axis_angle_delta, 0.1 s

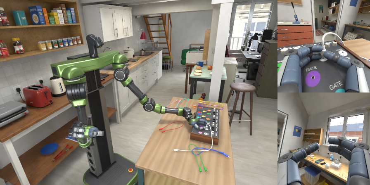R 501 -470 450, 69 -52 51, -68 -70 22, 21, tips 0 -19 129, 12 18 131, -12 18 131. L 778 393 81, 99 -12 -9, -13 -99 -5, 2, tips 0 8 125, 12 -11 131, -12 -11 130. Base. Camera 1047 -788 877, -57 72 -39, 79 61 -5

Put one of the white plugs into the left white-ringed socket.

right position: 0.1 0.0 0.0; rotation: -0.45 0.89 0.02 0.1; gripper: 2.1; thumb: 0.0 -0.1 0.0; index: 0.0 0.0 0.0; middle: 0.0 0.0 0.0
left position: 0.0 0.0 0.0; rotation: 0.93 -0.17 0.33 0.1; gripper: 0.0; thumb: 0.0 -1.8 -1.4; index: 0.0 1.7 -1.2; middle: 0.0 1.8 -1.2
base: 0.0 0.0 0.0
